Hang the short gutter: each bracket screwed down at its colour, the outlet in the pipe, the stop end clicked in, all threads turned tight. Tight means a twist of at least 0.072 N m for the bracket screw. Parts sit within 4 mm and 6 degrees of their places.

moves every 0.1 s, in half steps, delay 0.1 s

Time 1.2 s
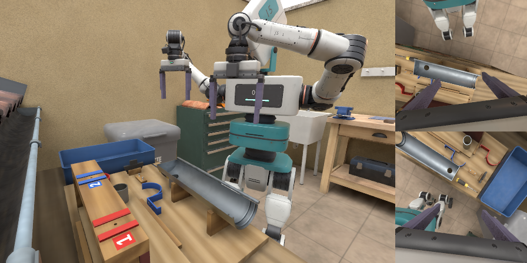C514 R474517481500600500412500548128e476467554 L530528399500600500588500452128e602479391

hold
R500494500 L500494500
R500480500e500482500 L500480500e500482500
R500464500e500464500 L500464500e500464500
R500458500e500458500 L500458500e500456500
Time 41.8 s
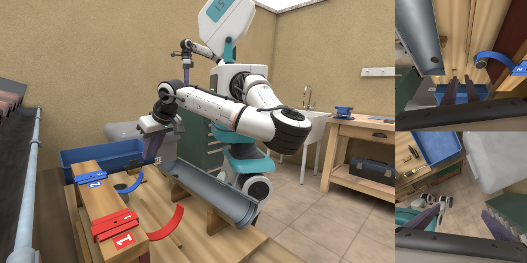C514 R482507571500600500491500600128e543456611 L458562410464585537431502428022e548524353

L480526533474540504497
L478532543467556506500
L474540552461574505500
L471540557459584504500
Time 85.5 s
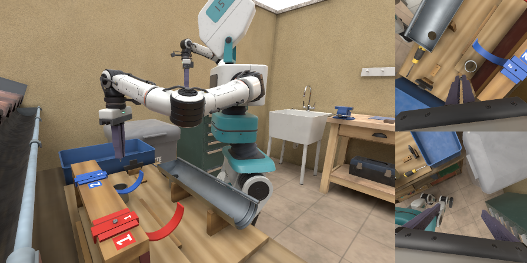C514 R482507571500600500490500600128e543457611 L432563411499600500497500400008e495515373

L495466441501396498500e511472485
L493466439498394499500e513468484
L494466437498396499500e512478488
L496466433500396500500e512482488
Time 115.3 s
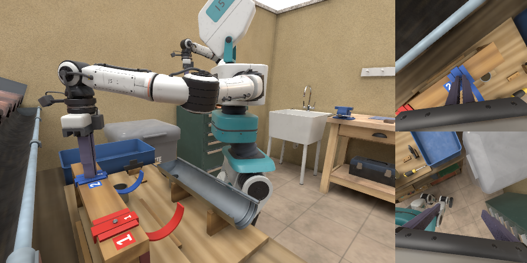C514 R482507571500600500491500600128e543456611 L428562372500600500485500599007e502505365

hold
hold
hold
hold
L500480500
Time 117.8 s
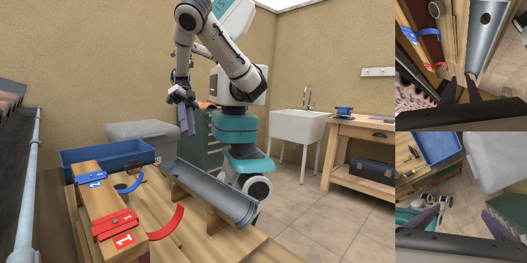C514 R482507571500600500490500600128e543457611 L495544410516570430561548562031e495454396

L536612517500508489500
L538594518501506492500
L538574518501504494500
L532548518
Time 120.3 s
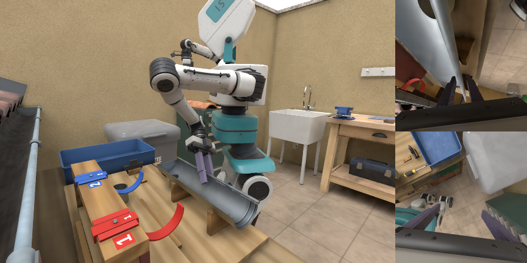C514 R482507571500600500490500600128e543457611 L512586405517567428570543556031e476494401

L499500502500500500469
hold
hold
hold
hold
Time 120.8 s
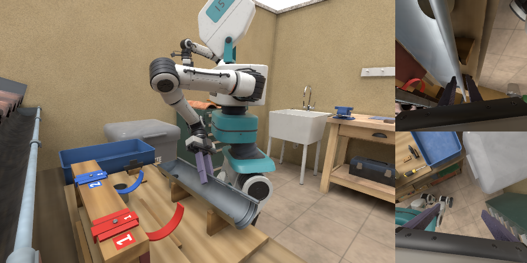C514 R482507571500600500490500600128e543457611 L512586405517567428570543556018e476494401

hold
hold
hold
L498480499
L498462499
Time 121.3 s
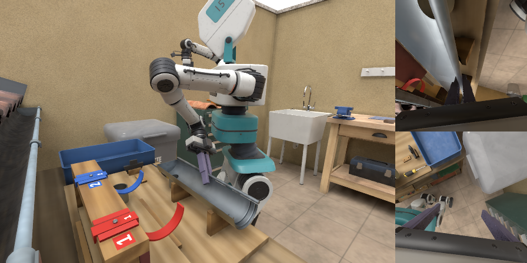C514 R482507571500600500490500600128e543457611 L512586405517567428571543556009e476494401

L497454497
L492452494
L477452488
L461454479
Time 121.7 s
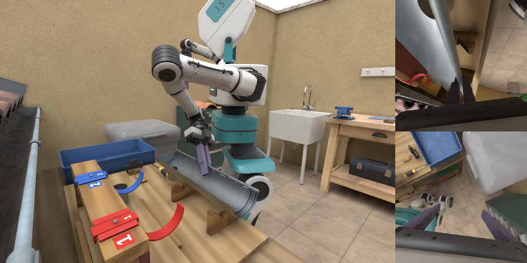C514 R482507571500600500490500600128e543457611 L510576404517567428571543556009e479486397

L450454470
L441450464497500501500
L439450463
L443454465
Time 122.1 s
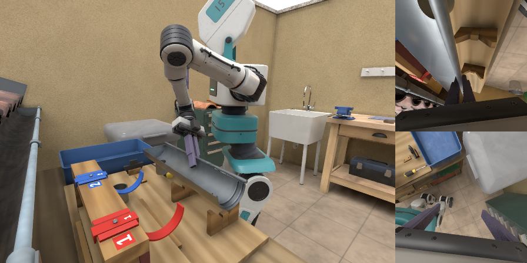C514 R482507571500600500490500600128e543457611 L499565397517567428571543556009e487476388

L449460465
L456466466
L460472466e527480483
L463478465
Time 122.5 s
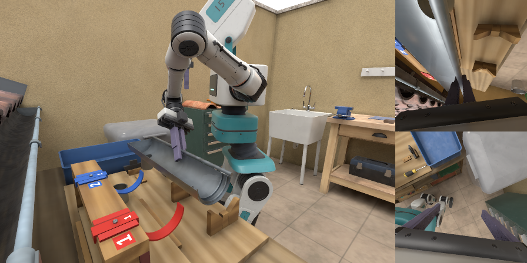C514 R482507571500600500490500600128e543457611 L487557388517567428571543556009e497469379

L460482466
L458488465497500501500
L457496464
L458502467
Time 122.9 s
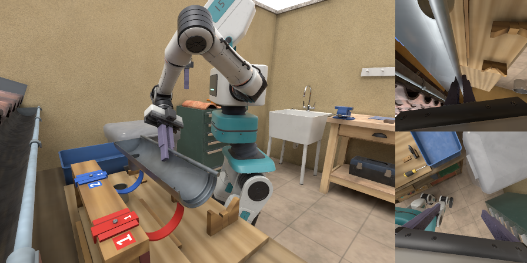C514 R482507571500600500490500600128e543457611 L479554381518566427571543556009e500469377

L459512469
L462522473
L471534481
L481540490
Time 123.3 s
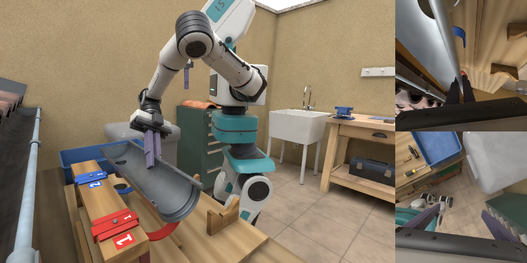C514 R482507571500600500490500600128e543457611 L470560374518566427571543556009e498473376

L491538496
L497528501e492530494
L501514503e497526492
hold
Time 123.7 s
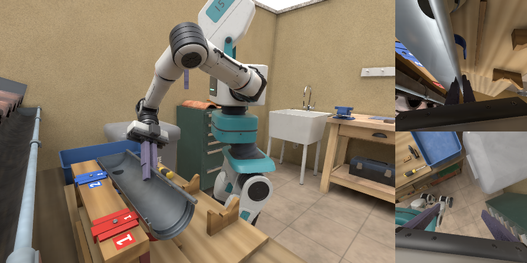C514 R482507571500600500490500600128e543457611 L469567374517566427571543556009e496478376

hold
hold
L500498500499500502500
hold
hold
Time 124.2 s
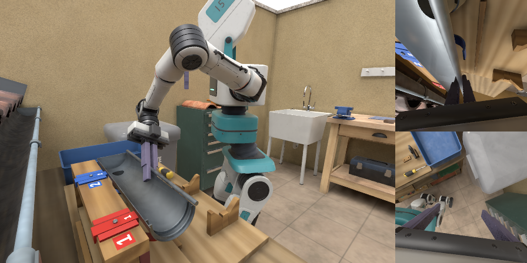C514 R482507571500600500490500600128e543457611 L469567373517566427571543556009e496479375

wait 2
L498508504
L498520504497500501500
L499526502
L499526502499500502500
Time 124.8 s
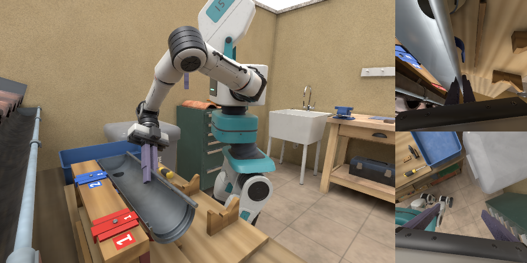C514 R482507571500600500490500600128e543457611 L468570374517565426571544555009e494481376

L499520502
L500514500
L500506500
hold
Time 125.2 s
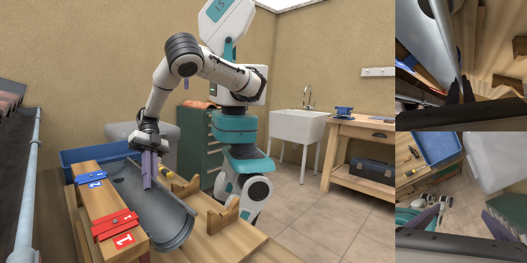C514 R482507571500600500490500600128e543457611 L468574374517566426571544556009e493483377

hold
L500502500500500500515
hold
hold
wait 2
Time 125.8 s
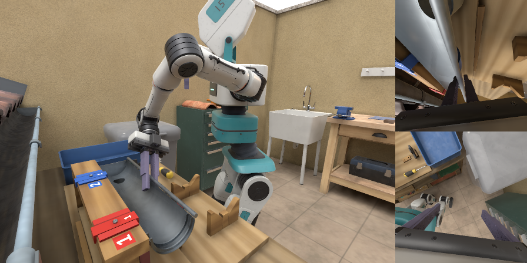C514 R482507571500600500490500600128e543457611 L468574374517566427571544556024e493483377

hold
hold
hold
L496484516
L492470534
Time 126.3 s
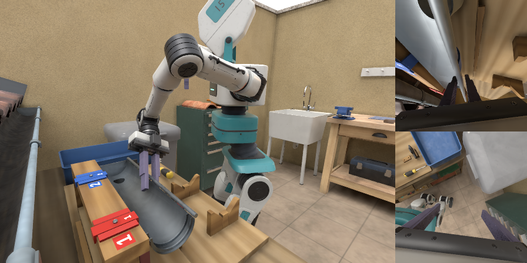C514 R482507571500600500490500600128e543457611 L468574374517566426571544556024e493483377

L490462544
L488458549501498503500
L484458558506490511500e489474526
L481464570510480522500e492474525
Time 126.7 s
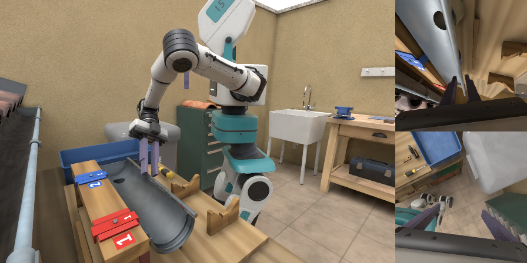C514 R482507571500600500490500600128e543457611 L466565385516567427569545557024e490480381

L471476590516468535500e486486529
L459492606520458541500e480494533
L452510612523452542500e475502537
L447524610523450542500e473512538
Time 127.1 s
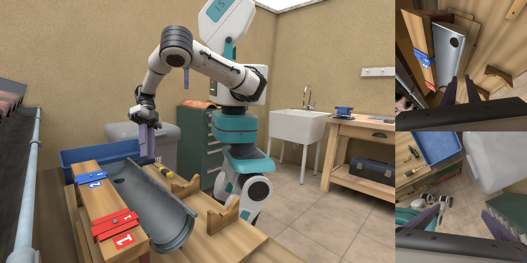C514 R482507571500600500491500600128e543457611 L457562409514581444531551580024e485476390

L443534608524446541500e474518535
L440542605528446536500e475524533
L437548602530446532500
L436552599531446529500
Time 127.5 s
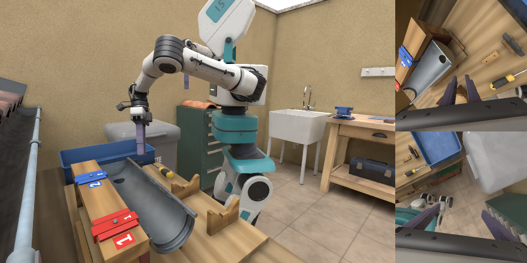C514 R482507571500600500490500600128e543457611 L446569430509592463488538592024e481480396

L436554599534448523500
L439554598534450521500e484540523
L446546590531460515500e484538528
L454534578524470510500e486536529
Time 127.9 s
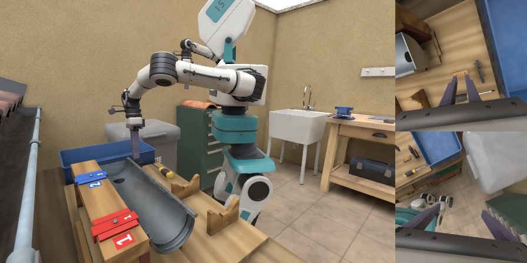C514 R482507571500600500490500600128e543456611 L431581454503600492445509583024e475491405

L465524557517482507500e489528526
L477516538509492504500e493518521
L488506519e497508512
L496502505501500503500e499500502
